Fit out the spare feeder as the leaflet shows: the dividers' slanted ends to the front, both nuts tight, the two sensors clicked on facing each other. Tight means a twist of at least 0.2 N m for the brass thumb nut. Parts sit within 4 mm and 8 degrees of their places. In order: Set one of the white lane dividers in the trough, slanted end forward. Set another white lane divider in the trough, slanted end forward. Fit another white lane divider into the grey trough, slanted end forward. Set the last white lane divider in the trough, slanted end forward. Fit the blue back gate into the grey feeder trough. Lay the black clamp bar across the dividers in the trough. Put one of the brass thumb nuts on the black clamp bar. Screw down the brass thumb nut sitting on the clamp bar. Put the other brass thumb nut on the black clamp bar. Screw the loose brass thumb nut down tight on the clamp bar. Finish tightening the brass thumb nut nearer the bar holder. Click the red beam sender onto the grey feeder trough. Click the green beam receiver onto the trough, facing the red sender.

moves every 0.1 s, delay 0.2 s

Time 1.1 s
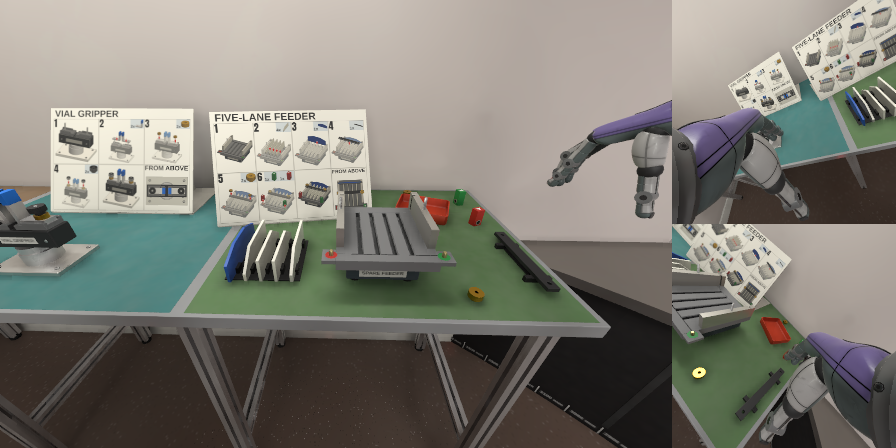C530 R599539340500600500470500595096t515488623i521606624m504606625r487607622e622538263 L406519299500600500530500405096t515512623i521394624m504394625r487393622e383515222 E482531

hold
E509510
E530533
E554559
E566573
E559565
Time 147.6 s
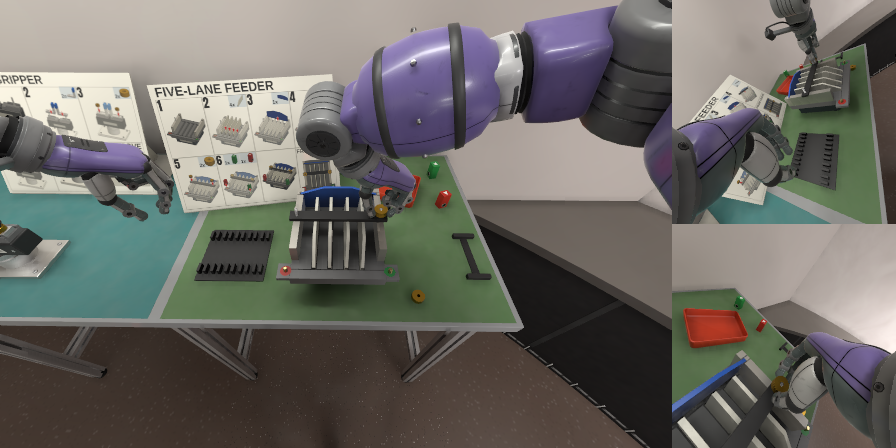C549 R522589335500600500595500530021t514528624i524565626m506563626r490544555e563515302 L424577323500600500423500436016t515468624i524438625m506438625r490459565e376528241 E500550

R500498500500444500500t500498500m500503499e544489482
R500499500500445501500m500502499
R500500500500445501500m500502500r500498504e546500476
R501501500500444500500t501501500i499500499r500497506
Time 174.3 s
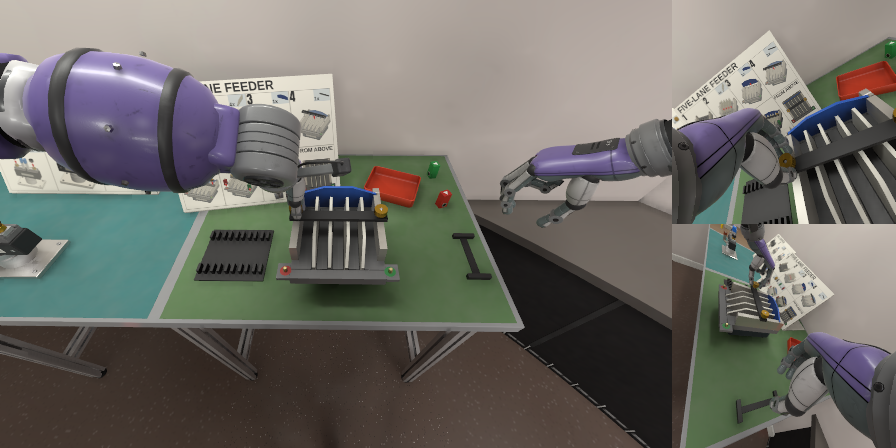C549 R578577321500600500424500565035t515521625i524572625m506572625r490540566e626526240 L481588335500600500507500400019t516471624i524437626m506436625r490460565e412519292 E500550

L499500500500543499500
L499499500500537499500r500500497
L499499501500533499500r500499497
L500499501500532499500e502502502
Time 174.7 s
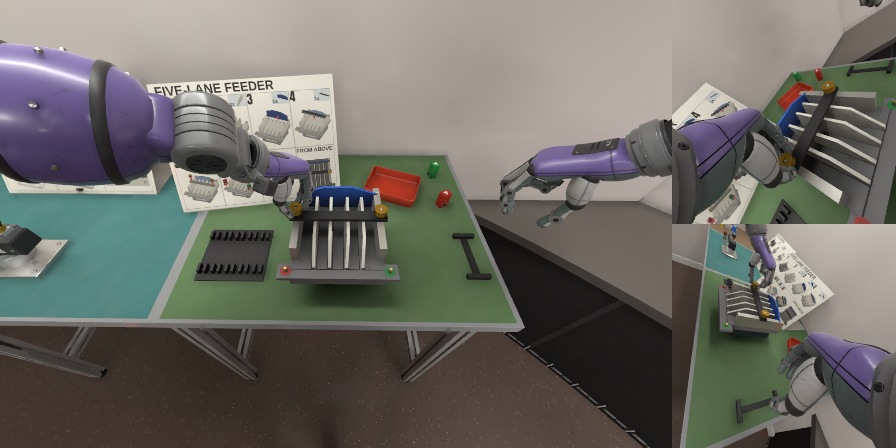C549 R578577321500600500424500565035t515521625i524572625m506572625r490540566e626526240 L481588335499600500438499421018t516470624i524438626m506437625r490460561e402516284 E500550

L500499501500533500500
L500499501500535500500t499485495r500499498
L500499501499536499500
R500500500 L500499501499542500500
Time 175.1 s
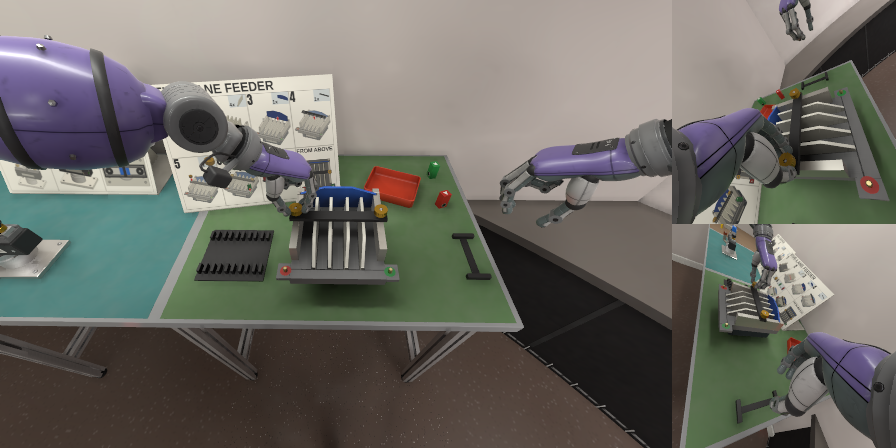C549 R578577322500600500424500565035t515521625i524572625m506572625r490540566e626526240 L481588335499600501408499460018t516470624i524437626m506437625r490459558e402518285 E500550

L500499501500552500500r500499499e531516523
L501499501500559500500
L501499501499560500500e551508526
L501499500499559500500
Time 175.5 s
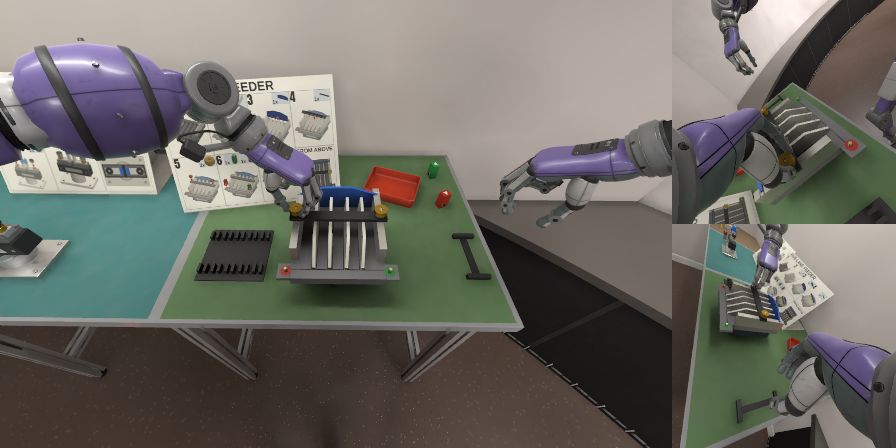C549 R578577322500600500424500565035t515521625i524572625m506572625r490540566e626526240 L481588335499600501403499524018t516470624i524437626m506436625r490458556e409528291 E500550

L501499500499560500500e558501520
L501499500500560501500
L501499500500560501500e548495509
L501499500500544501500
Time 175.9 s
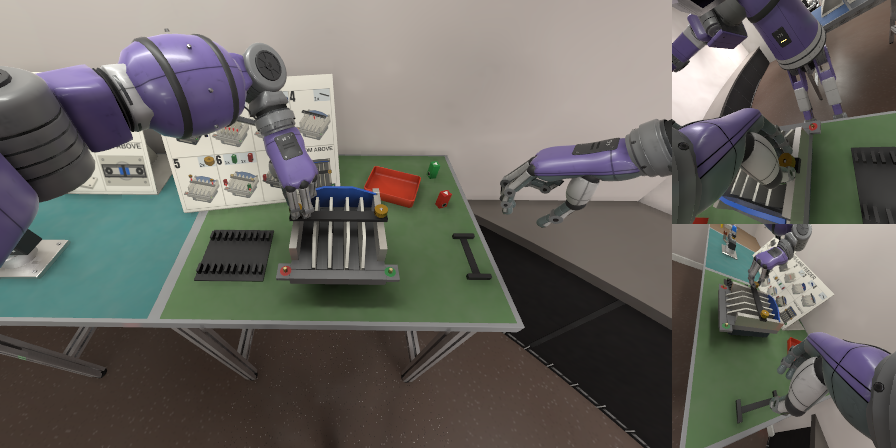C549 R578577321500600500424500565035t515521625i524572625m506572625r490540566e626526239 L481588335501600500457500591018t515470624i524438626m506437625r490457556e432530301 E500550

L501499500500520501500
hold
Lt499487496i499508497m500506497
Lt499489497i499506498m500505498
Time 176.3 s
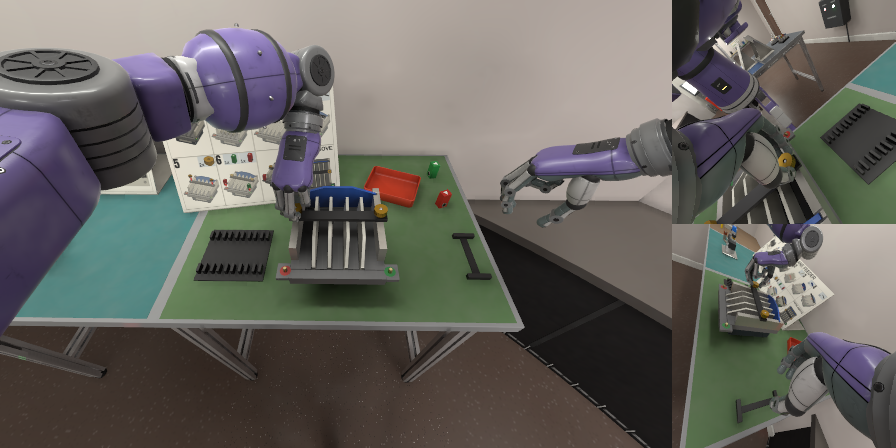C549 R578577321500600500424500565035t515521625i524572625m506572625r490540566e626526240 L481588335500600500518499598018t515470624i524438626m506437625r490457556e445529304 E500550

hold
L501498500i499506498
hold
hold
L501498499500499500500t500492498i499505499m500504499
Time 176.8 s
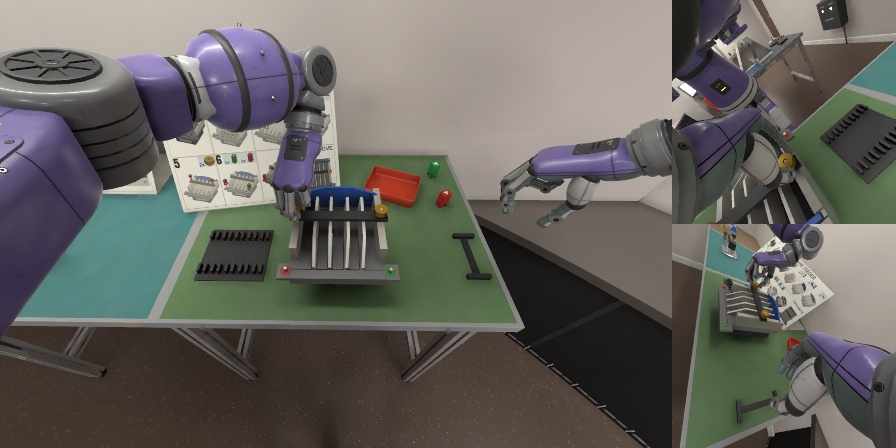C549 R578577321500600500424500565035t515521625i524572625m506572625r490540566e626526239 L481588335500600500518500598018t515470624i524438625m506436625r490457556e445529304 E500550

L501498499500497500500t500498500i500501500m500501500
L501498500500491500500t500501500i500499500m500499500
L501498500500483500500t500501500i500499500m500499500
L501497500500468500500t500502500i500498500m500498500
L500496500500454499500t500502500i499498500m500497500e465498494
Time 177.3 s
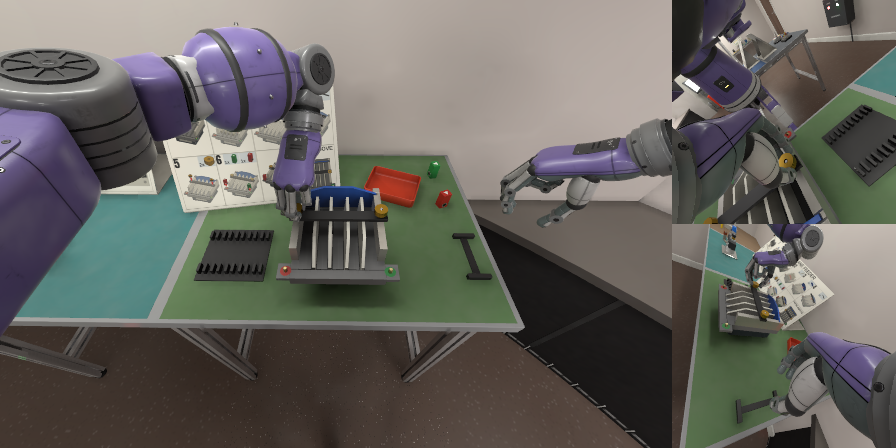C549 R578577321500600500424500565035t515521625i524572625m506572625r490540566e626526239 L481588335500600500512500599021t515472625i524437626m507436625r490457556e444529303 E500550

L499497500500446499500t500503500i499497500e453497489
L498498500500445499500t500502500
L499500499499447499500t500501500i500497500m500499500r500501503e449499480
L500500500499446499500r500502506
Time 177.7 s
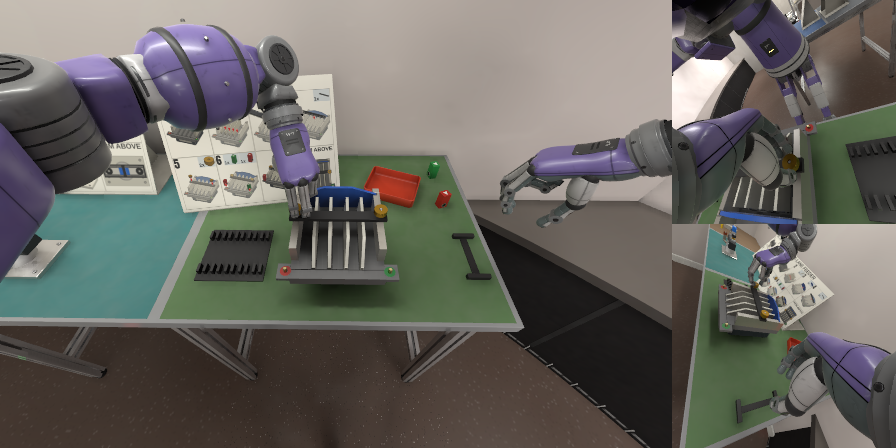C549 R578577322500600500424500565035t515521625i524572625m506572625r490540566e626526239 L481586335500600501451499587026t515474625i524434626m507433625r490457556e430529301 E500550

L500500500500446499500m500499500r500503507e455491475
L499500499500448499500r500502506
L499500499501453499500r500501504e473479479
L500500500501457499500r500500503e484471484
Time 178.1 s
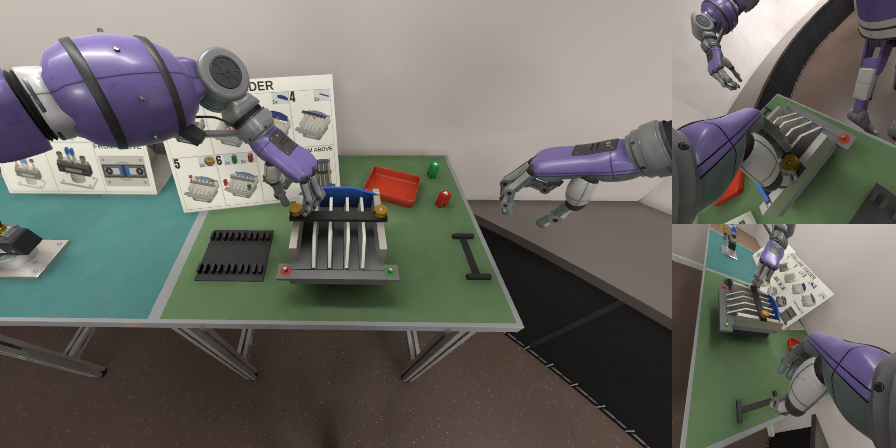C549 R578577321500600500424500565035t515521625i524572625m506572625r490540566e626526239 L481586335499600500403499524029t515475625i524431626m507432625r490459561e410527291 E500550

L500500500500461499500
L500500499500467500500
L500499499500470500500e502478496
L500500498500470499500e498498498
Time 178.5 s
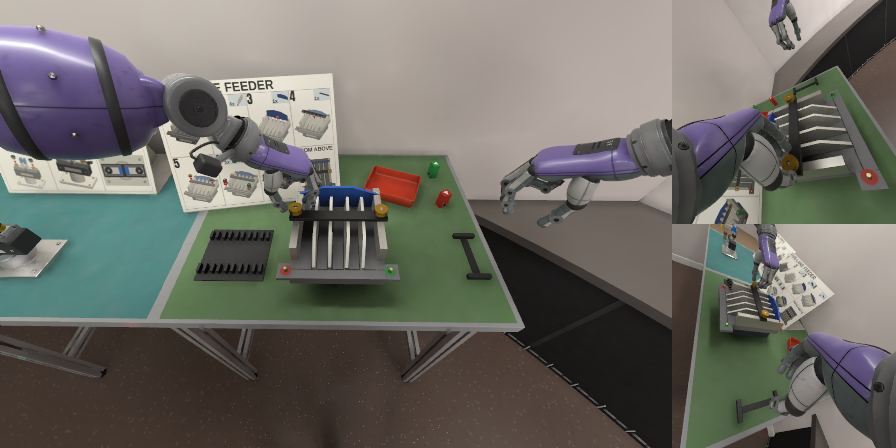C549 R578577321500600500424500565035t515521625i524572625m506572625r490540566e626526239 L481586335500600500408499460029t515475625i524431626m507431625r490460566e403515284 E500550

Re500499501 L500501499500466500500e496517501
L500501501500459500500e500524506
L500499502501453500500
L500499501501450500500
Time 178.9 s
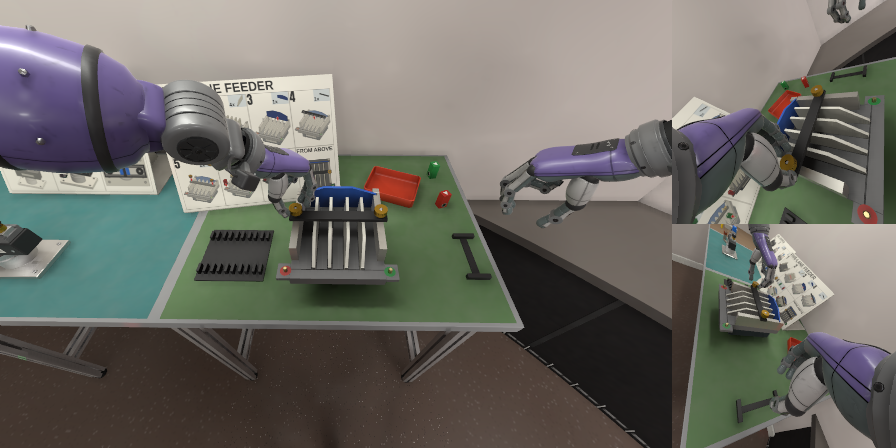C549 R578577321500600500424500565035t515521625i524572625m506572625r490540566e626526240 L481587335499600499436499423029t515475625i524431626m507431625r490460566e402514284 E500550

L501500501500447500500e534501524
L501503501500447500500
L500505500500449501500t500495500i500506500m500504500e545505524
L500504499500458501500t500494500i500507500m500505500e538505518
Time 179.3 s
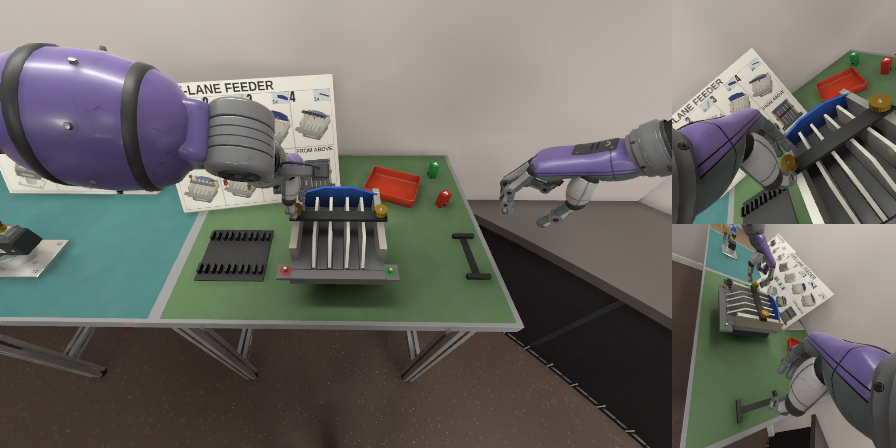C549 R578577322500600500424500565035t515521625i524572625m506572625r490540566e626526240 L481586335501600500495500400029t515475625i524431626m507431625r490460566e411519291 E500550

L500501499500470501500i500507500m500505500e526504511
L500500500t501500500i500507500m500505500
L500501500499506501500t501495499i499504499m500503499
L500501500499531501500t502488496i499506497m499506497r500499498
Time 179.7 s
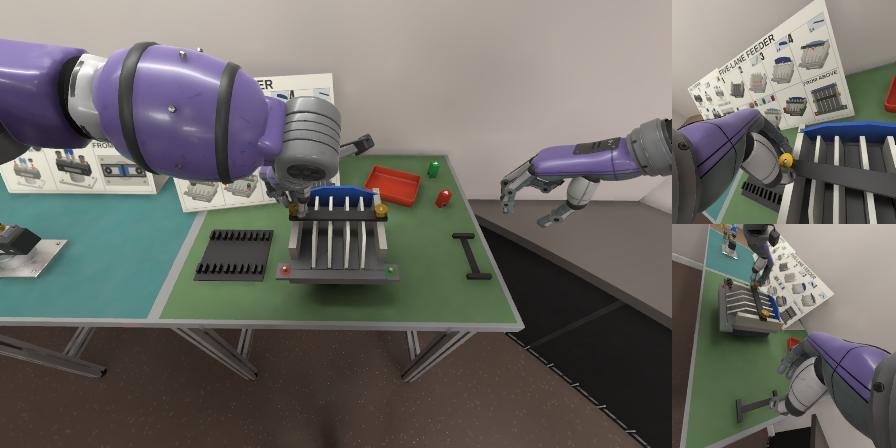C549 R578577321500600500424500565035t515521625i524572625m506572625r490540566e626526239 L481587335501600501563500422022t514472625i524436626m507435626r490460566e425520299 E500550

L500501499499551500500t502481494i498508496m499507496r500500497e460495481
L499500499500559500500t501482494i499508497
L499500499501558500500t499483495m500508497r500500497e457497473
L499500500501553500500r500500497
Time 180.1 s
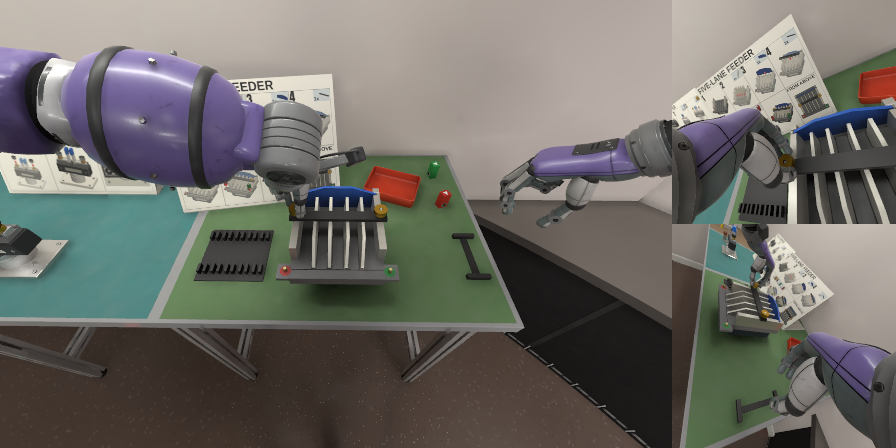C549 R578577321500600500424500565035t515521625i524572625m506572625r490540566e626526239 L481588335500600499528499404018t516470624i524439625m506437625r490459564e417520295 E500550

L499500500500548500500e479490482
L499500500499543499500r500500497
L499500501500536499500
L499500502500532499500
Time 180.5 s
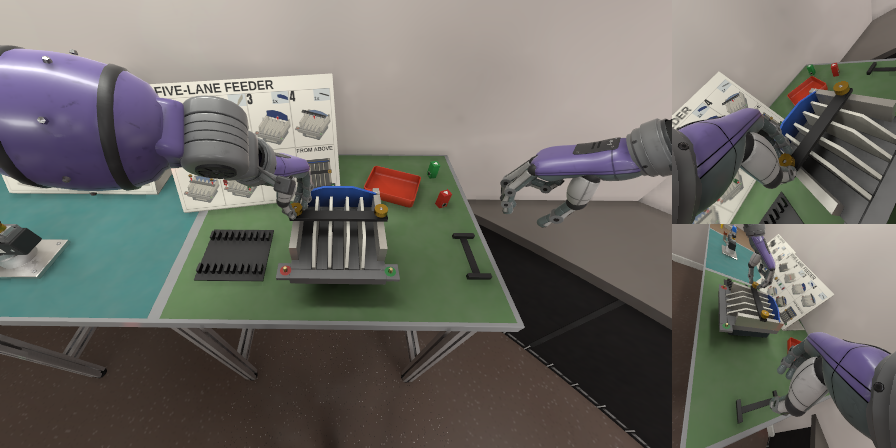C549 R578577321500600500424500565035t515521625i524572625m506572625r490540566e626526240 L481588335499600500451499413017t516470624i524439625m506436625r490460561e403517285 E500550

L499499502500532499500t499484495r500499498e500504501
L499499502500534500500
L500500502500535499500
L500500502500536499500t498484495r500499499
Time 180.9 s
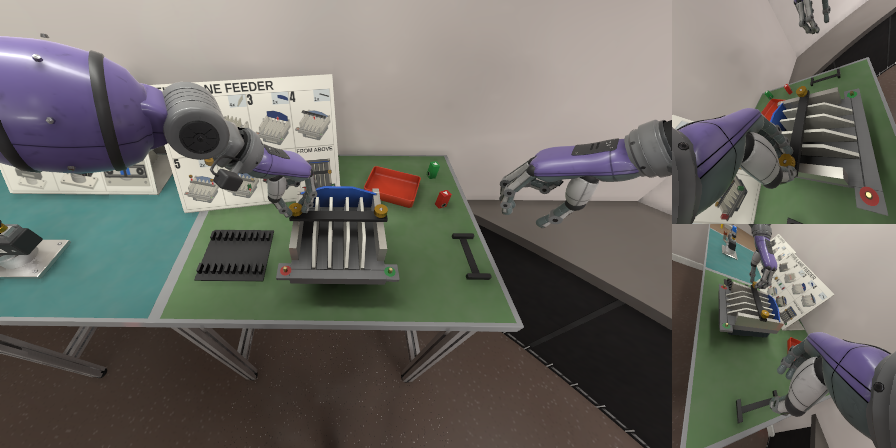C549 R578577322500600500424500565035t515521625i524572625m506572625r490540566e626526240 L481588335499600500414499449017t516470624i524439625m506436625r490459558e402517284 E500550

L500499502500543500500e518520516
L501500502500552500500
L501500502500558499500r500499499e543513527
L501499502500559499500
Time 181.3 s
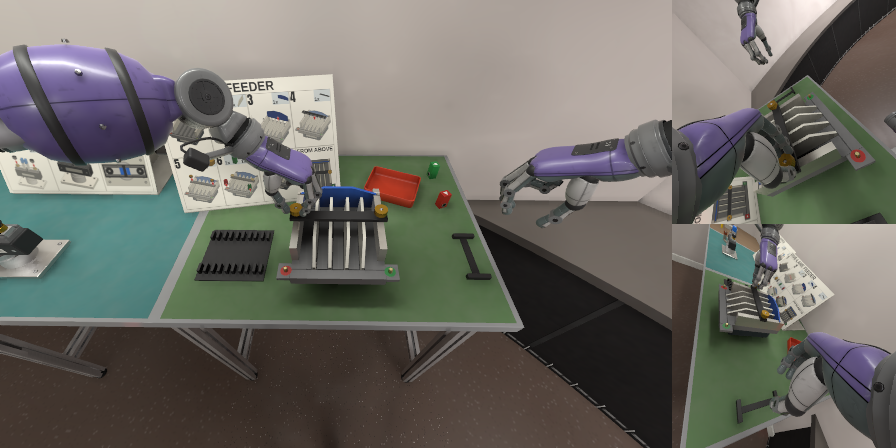C549 R578577322500600500424500565035t515521625i524572625m506572625r490540566e626526240 L481588335499600500400499503017t516470624i524439625m506436625r490458557e406526289 E500550

L502500502500559500500e556503523
L502500501500559501500
L503499501500560501500
L503499500499559501500t497484495e549495509
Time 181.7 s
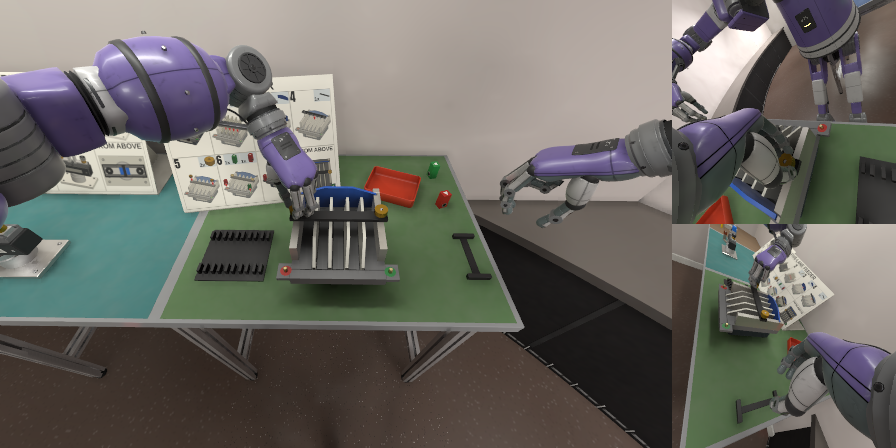C549 R578577322500600500424500565035t515521625i524572625m506572625r490540566e626526240 L481588335500600501438500579017t516470624i524439625m506436625r490457556e426530299 E500550

L503499500499544500500
L503499500500520500500
hold
hold
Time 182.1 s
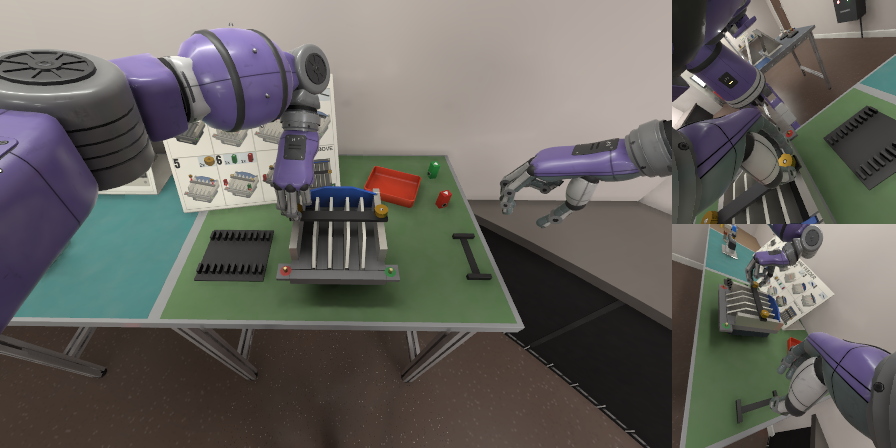C549 R578577321500600500424500565035t515521625i524572625m506572625r490540566e626526239 L480588335500600500514500599017t516470624i524439625m506436625r490457556e444529303 E500550

Lt497485495
L503499499500499500500t498493498i499503499m500504499
L502499499500497500500t500501500i500499500m500500501
L502499499500491500500m500499500
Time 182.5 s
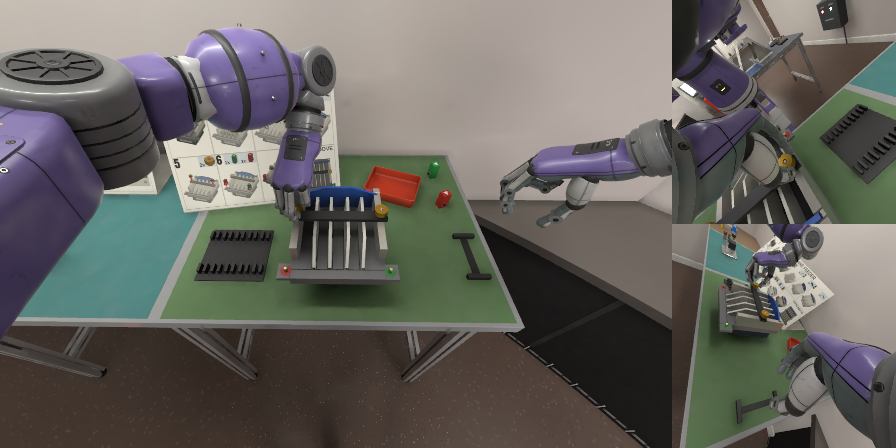C549 R578577322500600500424500565035t515521625i524572625m506572625r490540566e626526240 L481588335500600500518500598018t515470624i524439625m506436625r490457556e445529304 E500550

L503498499500483499500t500501500i500498500m500498500
L502497500500467499500t500501500i500498500m500498499
L500496500500453500500t500502500i500497500m500496500e465499494
L499496500500447500500t500503500m500498500e455497490
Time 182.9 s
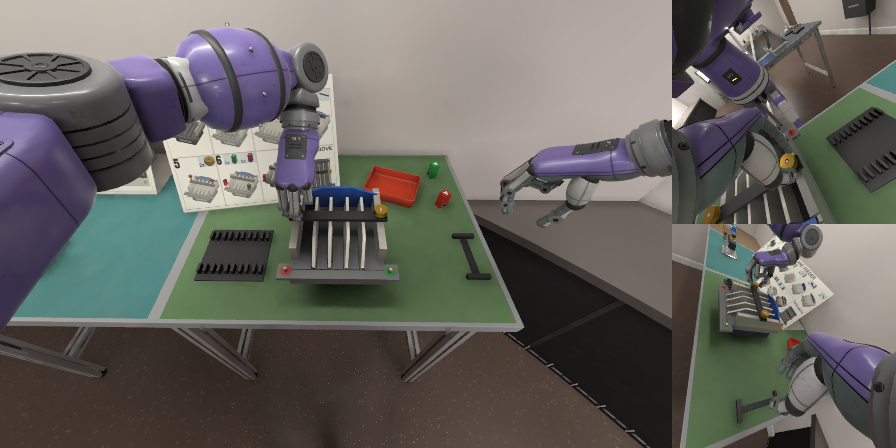C549 R578577322500600500424500565035t515521625i524572625m506572625r490540566e626526240 L481588335500600501498499600023t516473624i525436626m506434626r490457556e443529303 E500550

L499498500500446499500e450498485
L499500500500446498500t500501500i500498500r500502504
L500499500500445499500i499498500r500503506e450496477
L500500499500446499500t499500500r500503507e455490475
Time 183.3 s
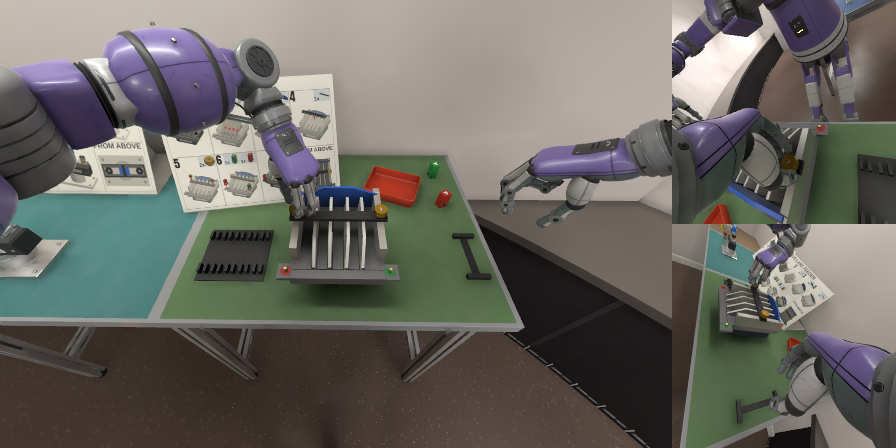C549 R578577322500600500424500565035t515521625i524572625m506572625r490540566e626526240 L481587335499600501427499569028t516475624i525433626m506432625r490457556e425529299 E500550

L499499500500446499500r500501506
L500499500500452498500r500500504e472479478
L500500499501459499500e484471484
L500500500501463500500r500500501
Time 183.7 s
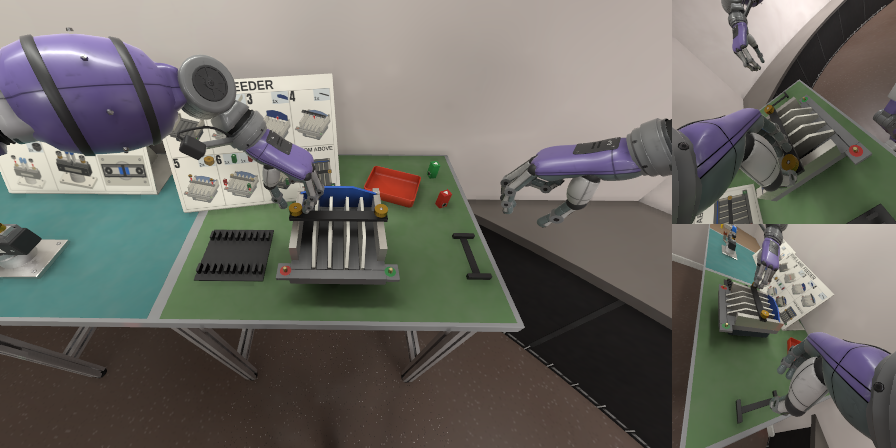C549 R578577321500600500424500565035t515521625i524572625m506572625r490540566e626526240 L481586335499600500400499495029t515475624i524432626m506432625r490460564e406525289 E500550

L500500500500466499500m500499500r500500501
L500499499500470499500e502479496
L500500498500471499500e499495498
Re501498500 L501500499500467500500e496515501
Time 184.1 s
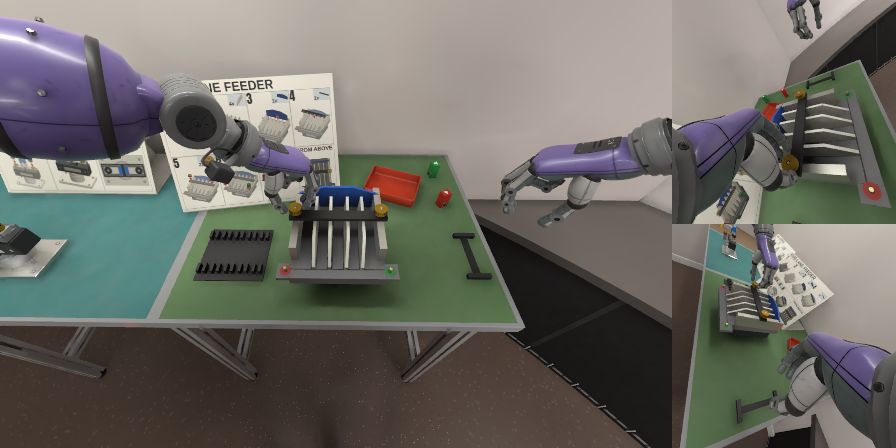C549 R578576321500600500424500565035t515521625i524572625m506572625r490540566e626526239 L481586335499600500417500445029t515475624i524432626m506432626r490460566e403512284 E500550

L500501501500460500500e500526506
L499499502500455500500
L500499502501451500500
L501500501501448500500e535500524
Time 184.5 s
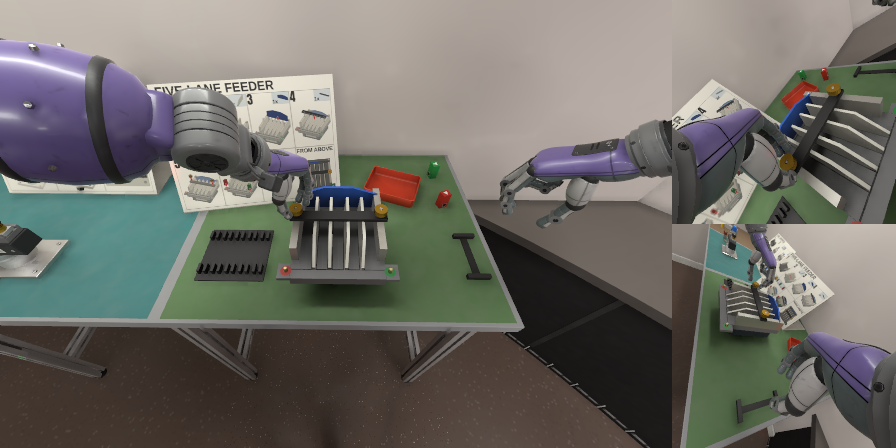C549 R578577321500600500424500565035t515521625i524572625m506572625r490540566e626526240 L481587335500600499457499410029t515475624i524432626m506431626r490460566e403517285 E500550

L501503501500446500500
L500504500500448501500t500496500i500504500m500504500
L500504499500457501500t500495500i500506500m500505500e537506518
L500502499499469501500t500495500i500506500m500506500e529504512
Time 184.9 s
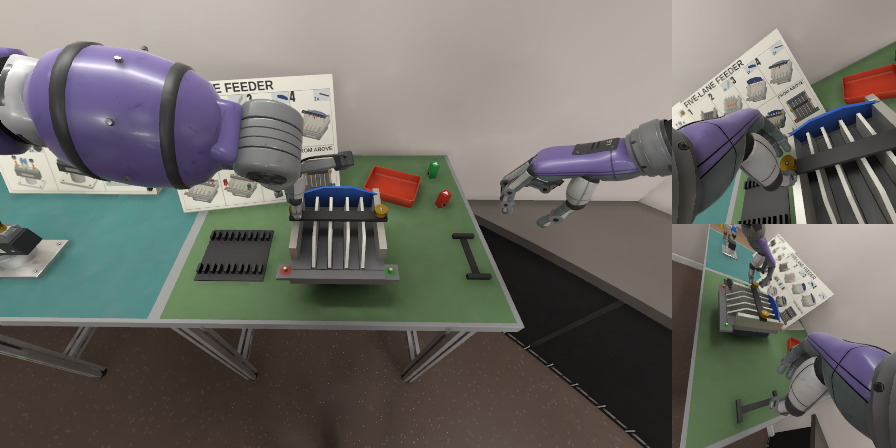C549 R578577321500600500424500565035t515521625i524572625m506572625r490540566e626526240 L481587335501600500533500406029t515475624i524432626m506431626r490460566e415519294 E500550

L500501500499485501500t500495500i500506500m500506500
L500501500500503501500t501499499i500502499m500501499
L499501500500529501500t501492498i499504498m500504498r500500499
L500501499499550500500t502485496i499506498m500506497r500500497e459494481
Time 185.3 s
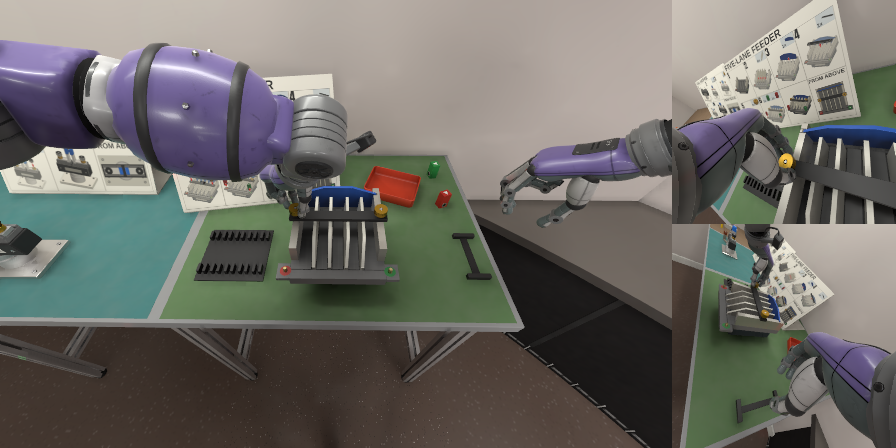C549 R578577321500600500424500565035t515521625i524572625m506572625r490540566e626526240 L481588335501600500564500423020t514472625i524437626m506436626r490460566e426521299 E500550

L500500499500558500500t501482495i499508498m500508497
L499500500500559500500r500500497e457497473
L499500500500553500500i499509497m500508497r500500497
L500500500500549499500i498509497e477491481
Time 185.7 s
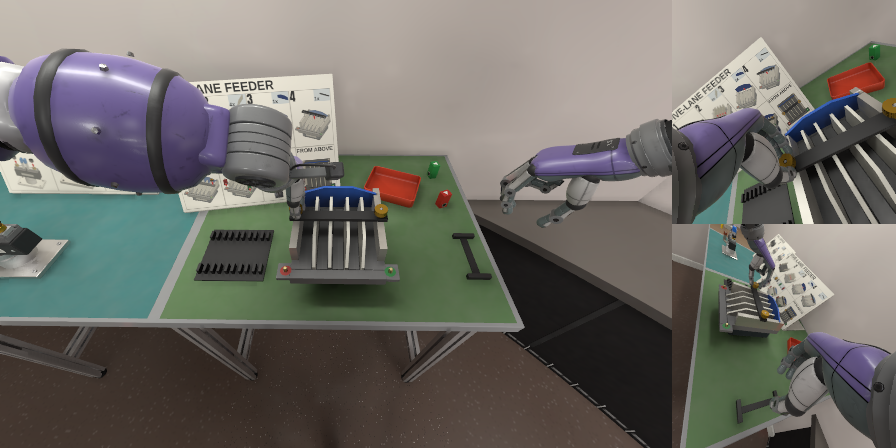C549 R578577321500600500424500565035t515521625i524572625m506572625r490540566e626526240 L481588335500600500498500400018t516470624i524438626m506436625r490460563e412519292 E500550

L500500500500544499500r500500497
L499500500500537499500
L499500501500533499500r500499497
L500500501500532500500e502502502
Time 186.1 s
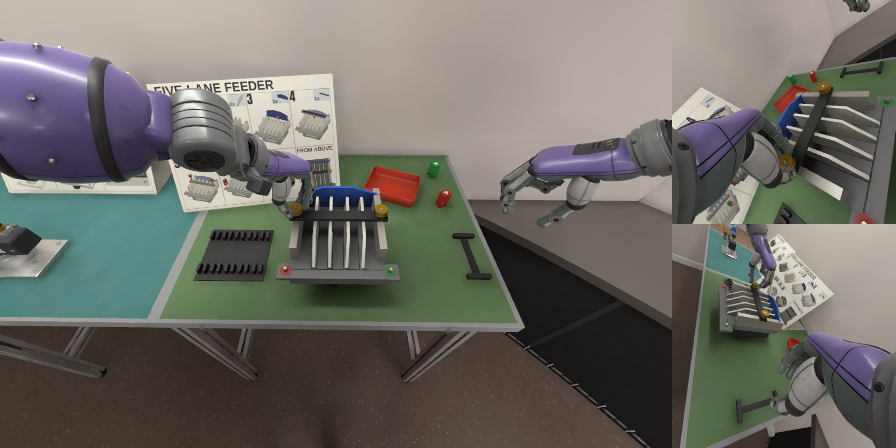C549 R578577321500600500424500565035t515521625i524572625m506572625r490540566e626526239 L481588335499600500434499425018t515470624i524438625m506436625r490460560e402516284 E500550

L500500501500533500500
L500500501500535499500t500483495r500499498
L500500501500536499500e508523510
L500500501500542500500
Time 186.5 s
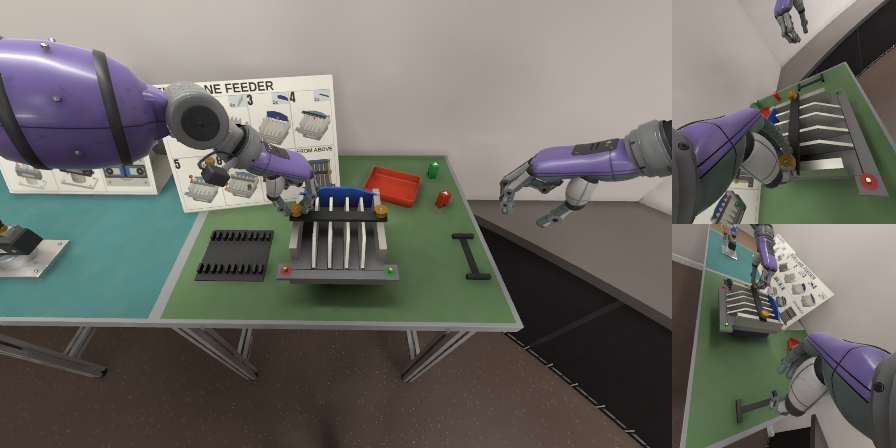C549 R578577322500600500424500565035t515521625i524572625m506572625r490540566e626526240 L481589335499600500409499459018t516470624i524438625m506437625r490459558e402518285 E500550

L500500501500551501500r500498499e530519523
L501500501500558500500
L501500501499561500500e552509527
L501500501499560501500
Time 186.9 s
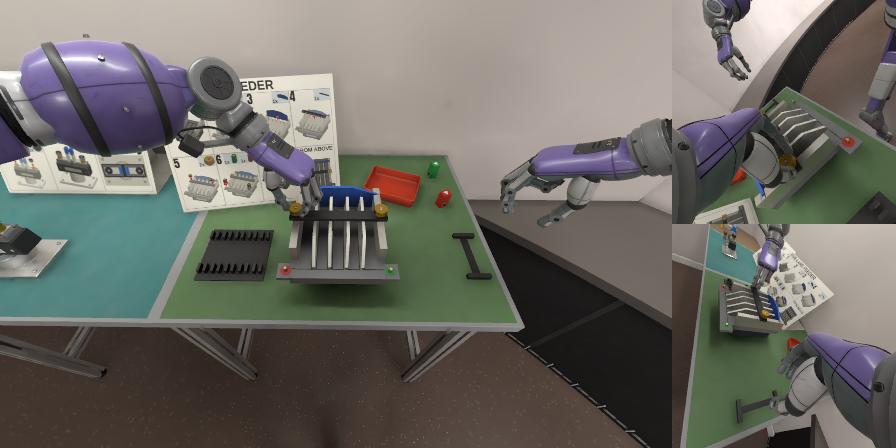C549 R578576321500600500424500565035t515521625i524572625m506572625r490540566e626526240 L481588335500600501405499531018t516470624i524438625m507437625r490457556e409527291 E500550

L501500500500559501500e557500520
L501500500500560501500
L502500500500559501500e549496509
L502499500500545502500
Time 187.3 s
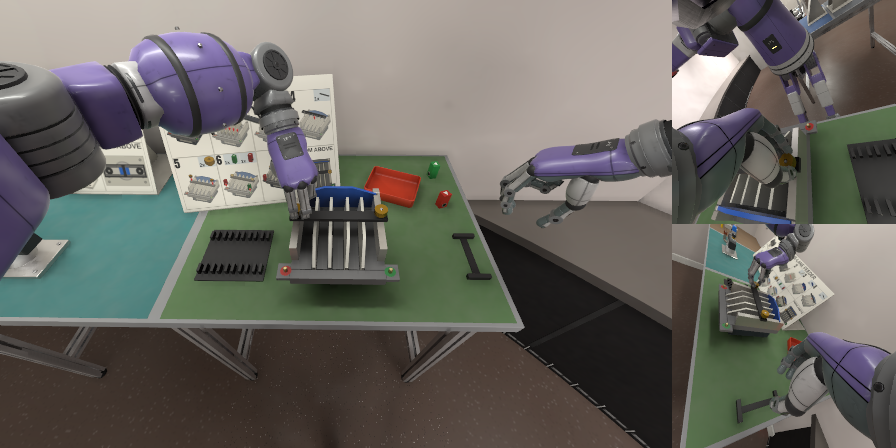C549 R578577321500600500424500565035t515521625i524572625m506572625r490540566e626526240 L481588335501600501467500594018t516470624i524438625m507437625r490456555e431530301 E500550

L501499500500523502500t498483494
L501500499500506501500
hold
hold
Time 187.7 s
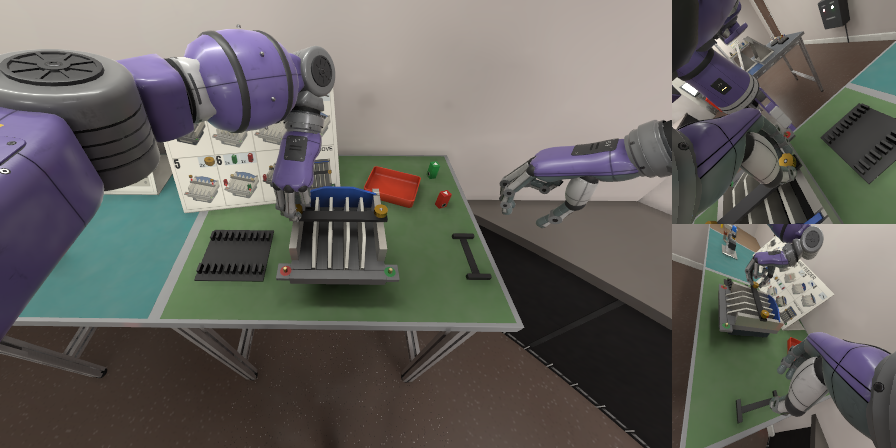C549 R578577322500600500424500565035t515521625i524572625m506572625r490540566e626526240 L481588335501600500517500598018t516470624i524438625m507437625r490456555e445529304 E500550

L501499500500499501500t499491498i499504499m500504499
L501499500500497501500t501500500i500500501m500501500
L501499499500491500500t500501500i500499500m500499500
L501499499500482500500t500502500i500499500m500499500
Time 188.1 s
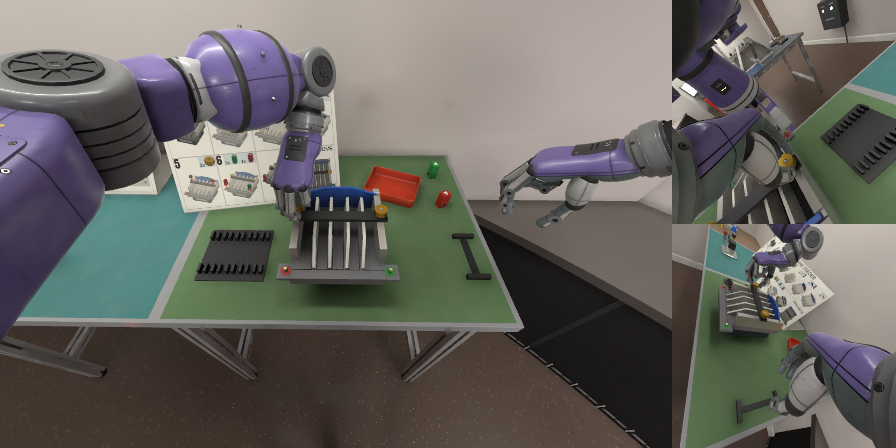C549 R578577322500600500424500565035t515521625i524572625m506572625r490540566e626526240 L481588335500600500517500598019t515470624i524437626m507436626r490456555e445529304 E500550

L501497500500467500500i500498499m500498499
L500495500500453500500t500502500i500497500m500497500e465499495
L499496500500448500500t500503500i500497500m500496500e455496490
L499498500500446500500i500498500e450498485
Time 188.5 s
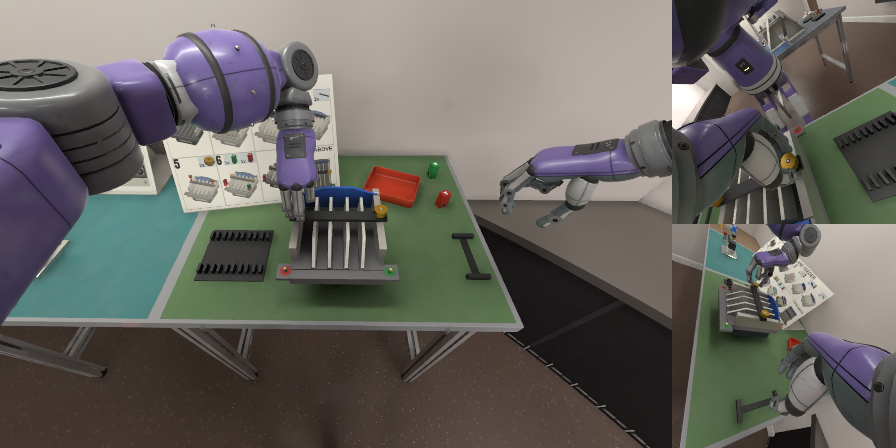C549 R578577322500600500424500565035t515521625i524572625m506572625r490540566e626526240 L481588335500600500489500599023t515473624i524435626m507435625r490456555e440530303 E500550

L499499500499445500500t500501500i500498500r500502504
L499500499499446499500r500501505e451495477
L499500499500446499500r500501505
L499499500501448499500r500501506e462485475
